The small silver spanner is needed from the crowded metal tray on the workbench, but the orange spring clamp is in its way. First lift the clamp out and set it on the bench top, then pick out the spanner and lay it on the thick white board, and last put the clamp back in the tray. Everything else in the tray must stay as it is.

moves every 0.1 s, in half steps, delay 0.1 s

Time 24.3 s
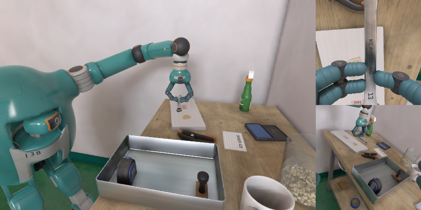C522 R408520334580529552560465428126t500425646i512574647m488574647e348568267 L521573431499600500401499515008t500515631i512490630m488490630e473525485

L534538587502490500500
L530554578500492498500
L523568561500494498500
L517576543
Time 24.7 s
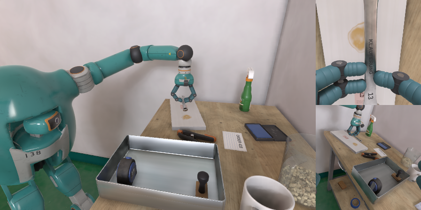C522 R408520334580529552560465428126t500425646i512574647m488574647e348568267 L528583449500600500400500508008t500515631i512490630m488490630e468526492

L511566522
L504548509
L500532502
L500520500
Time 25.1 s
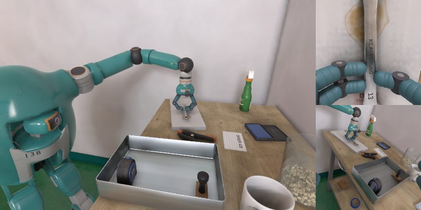C522 R408520334580529552560465428126t500425646i512574647m488574647e348568267 L530596454500600500400500507008t500515631i512490630m488490630e468528494

hold
L500506500
hold
hold
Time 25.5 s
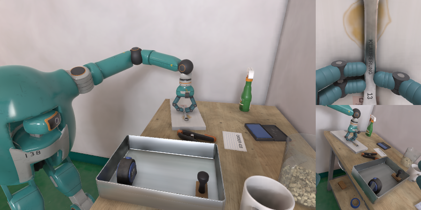C522 R408520334580529552560465428126t500425646i512574647m488574647e348568267 L530598454500600500400500507008t500515629i512489630m488490631e468528494

L500500500t500489493i500508496m500508496
Lt500492495i500506497m500506497
Lt500495497i500504498m500504498
Lt500496498i500502499m500503499
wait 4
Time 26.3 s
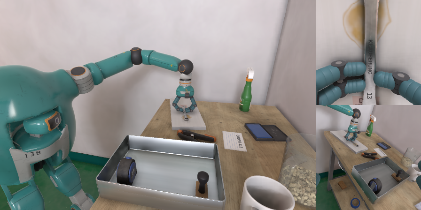C522 R408520334580529552560465428126t500425646i512574647m488574647e348568267 L530598454500600500400500507009t500515630i512489631m488489631e468528494

hold
Lt500498499i500501499m500502499
L500502500t500501500i500499500m500499500
Lt500502500i500498500m500498500
Lt500503500i500497500m500497500
Lt500504500i500496500m500496500
Lt500507500i500492500m500491500
Lt500504500
Lm500495500
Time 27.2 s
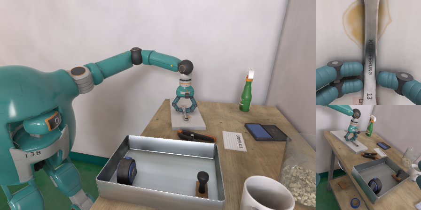C522 R408520334580529552560465428126t500425646i512574647m488574647e348568267 L530598454500600500400500507018t500520630i512484631m488485631e468528494

hold
hold
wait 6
L500494500t500508501i500492500m500492500
L500484500
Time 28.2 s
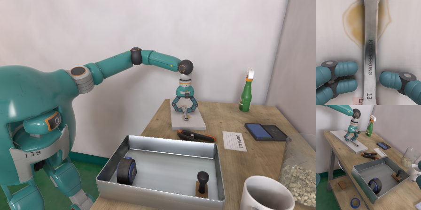C522 R408520334580529552560465428126t500425646i512574647m488574647e348568267 L530598454500600500400500507025t500522630i512480631m488480631e468528494

L500470500
L498458500t500502499
L498460500t500501499
L500470500
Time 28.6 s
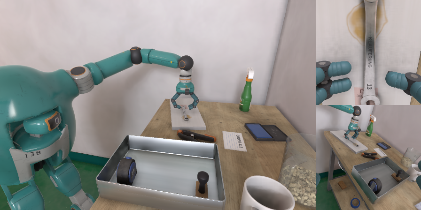C522 R408520334580529552560465428126t500425646i512574647m488574647e348568267 L530592454500600500400500507040t500529630i512472631m488472631e467527494

L502482500
hold
hold
hold
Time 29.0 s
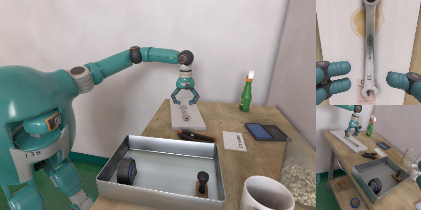C522 R408520334580529552560465428126t500425646i512574647m488574647e348568267 L530587454500600500400500507041t500530629i512472631m488472631e467527494

Lt500502503i500498502m500497502
Lt500511510i500487510m500487510
Lt500525516i500470516m500470516
Lt500538513i500463513m500463513
Lt500529506i500470505m500470505
Lt500518500i500484500
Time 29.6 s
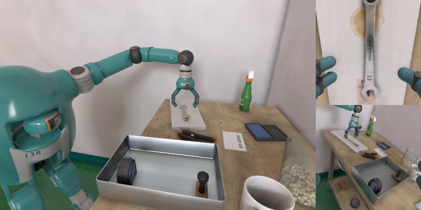C522 R408520334580529552560465428126t500425646i512574647m488574647e348568267 L530587454500600500400500507096t500555646i512443647m488443647e467527494

Lt500508498i500493499m500494499
hold
Li500501500m500500499
L499494496498496500500t500489500i500510500m500509500
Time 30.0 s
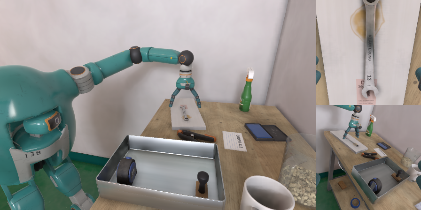C522 R408520334580529552560465428126t500425646i512574647m488574647e348568267 L530587454500600500400500507126t500574646i512426646m488427647e467527494

L498484492496492499500t500487500i500512500m500512500
L499478478491484496500t500488500i500511500m500512500
L499476455489476494500t500493500i500511500m500511500
L499480437484470493500t500495500i500511500m500511500
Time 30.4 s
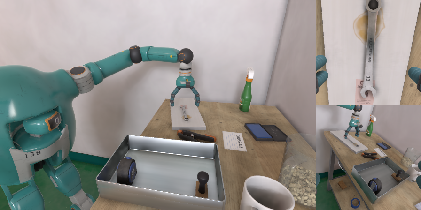C522 R408520334580529552560465428126t500425646i512574647m488574647e348568267 L530585451501600497400501501106t500562646i512438647m488439647e467526494

L498486429482468493500t500495500i500511500m500511500
L497492427482468493500t500494500i500511500m500511500
L499496425482468491500t500493500i500510500m500509500
L499498425482466491500t500492500i500504500m500504500
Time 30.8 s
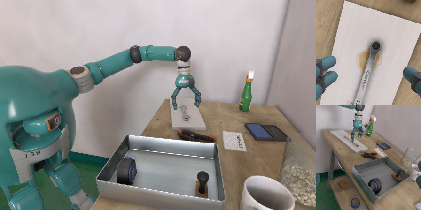C522 R408520334580529552560465428126t500425646i512574647m488574647e348568267 L530581438507599487402505480089t500556646i512450647m488450647e468526493

L497500425482466491500t500492500i500504500m500503500
L497500425482468491500t500502500i500501500m500501500
L499502425482466491500t500498500i500507500m500507500
L499506425482466493500i500501500m500501500
